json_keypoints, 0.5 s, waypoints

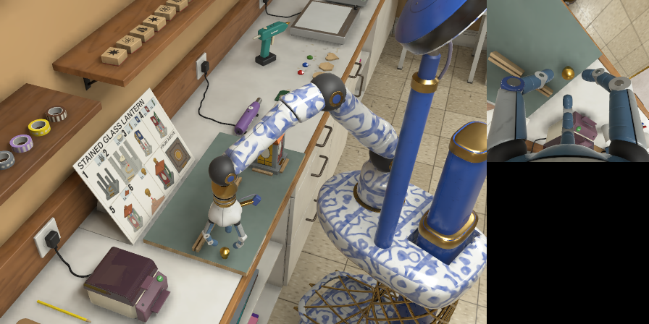R 232 487 96, -1 -1 -100, -62 78 -1, 51, tips 0 -33 146, 28 17 146, -29 16 146. Base. Camera -512 1144 1230, 54 -53 -65, -69 -72 0
{"arm": {"points": [233.0, 488.2, 216.4, 254.2, 459.2, 96.6, 210.3, 514.5, 96.3], "thumb": [0.0, -33.5, 146.4], "index": [28.4, 17.0, 146.3], "middle": [-28.9, 16.4, 146.1]}, "base": [0.0, 0.0, 0.000]}

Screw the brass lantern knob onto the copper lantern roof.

{"arm": {"points": [230.5, 493.6, 199.6, 251.8, 465.9, 79.6, 208.0, 520.9, 79.7], "thumb": [0.0, -33.1, 145.9], "index": [29.5, 17.5, 146.2], "middle": [-29.1, 16.7, 146.0]}, "base": [-0.1, -0.3, 0.000]}
